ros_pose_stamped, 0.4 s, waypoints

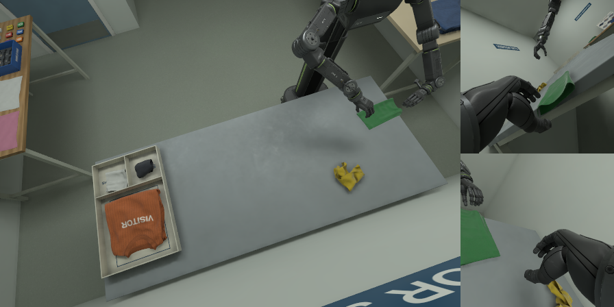R 551 -164 180, 22 21 -95, 71 63 31, 34, tips 13 16 105, 18 62 105, 3 63 105, -10 63 102, -23 65 92. L 510 225 14, 24 -65 -72, -24 68 -69, 44, tips 13 -11 105, 18 -68 105, 3 -68 105, -10 -69 102, -23 -70 92. Base. Camera 953 -946 1187, -36 3 -93, 27 96 -7
right_pose: {position: {x: 0.5513, y: -0.1643, z: 0.1799}, orientation: {x: 0.403, y: 0.902, z: 0.143, w: 0.061}}
right_gripper: {position: 0.0340}
right_thumb: {thumb_x: 0.0128, thumb_y: 0.0160, thumb_z: 0.1047}
right_index: {index_x: 0.0177, index_y: 0.0623, index_z: 0.1051}
right_middle: {middle_x: 0.0033, middle_y: 0.0630, middle_z: 0.1054}
right_ring: {ring_x: -0.0105, ring_y: 0.0632, ring_z: 0.1022}
right_little: {little_x: -0.0227, little_y: 0.0647, little_z: 0.0916}
left_pose: {position: {x: 0.5095, y: 0.2250, z: 0.0138}, orientation: {x: -0.160, y: 0.913, z: -0.369, w: 0.065}}
left_gripper: {position: 0.0445}
left_thumb: {thumb_x: 0.0125, thumb_y: -0.0106, thumb_z: 0.1046}
left_index: {index_x: 0.0178, index_y: -0.0677, index_z: 0.1051}
left_middle: {middle_x: 0.0034, middle_y: -0.0677, middle_z: 0.1051}
left_ring: {ring_x: -0.0104, ring_y: -0.0687, ring_z: 0.1021}
left_little: {little_x: -0.0228, little_y: -0.0697, little_z: 0.0916}
base: {forward: 0.0000, left: 0.0000, turn_left: 0.000}

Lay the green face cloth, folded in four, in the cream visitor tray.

right_gripper: {position: 0.0339}
right_thumb: {thumb_x: 0.0127, thumb_y: 0.0157, thumb_z: 0.1046}
right_index: {index_x: 0.0177, index_y: 0.0623, index_z: 0.1050}
right_middle: {middle_x: 0.0037, middle_y: 0.0634, middle_z: 0.1053}
right_ring: {ring_x: -0.0104, ring_y: 0.0635, ring_z: 0.1022}
right_little: {little_x: -0.0227, little_y: 0.0648, little_z: 0.0916}
left_pose: {position: {x: 0.5068, y: 0.1978, z: -0.0013}, orientation: {x: -0.153, y: 0.906, z: -0.388, w: 0.066}}
left_gripper: {position: 0.0523}
left_thumb: {thumb_x: 0.0125, thumb_y: -0.0066, thumb_z: 0.1046}
left_index: {index_x: 0.0178, index_y: -0.0717, index_z: 0.1051}
left_middle: {middle_x: 0.0034, middle_y: -0.0717, middle_z: 0.1051}
left_ring: {ring_x: -0.0104, ring_y: -0.0717, ring_z: 0.1021}
left_little: {little_x: -0.0229, little_y: -0.0726, little_z: 0.0915}
base: {forward: 0.0000, left: -0.0001, turn_left: 0.000}
